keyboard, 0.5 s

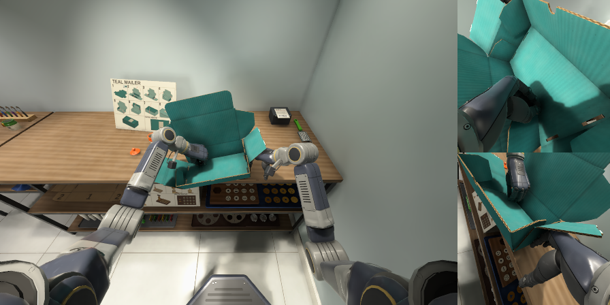R 123 518 421, -7 99 9, -63 -12 76, 81, tips 15 -5 125, 22 81 129, 4 100 125, -12 101 122, -28 102 103. L -134 565 488, -3 98 22, -99 -1 -11, 0, tips 14 -37 124, 20 -44 121, 3 -45 123, -11 -44 120, -25 -47 108. Base. Head 0 45. Camera 596, 0 70 71, 100 0 0

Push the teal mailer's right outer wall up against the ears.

R> d7 f2 w18 q21 x6 thumb 0 6 0 index -1 -6 -1 middle 0 -8 0 ring 0 -6 0 little 0 -8 4 L> a1 f19 index -1 1 0 middle 1 0 0 ring -1 -2 0 little 0 -3 0
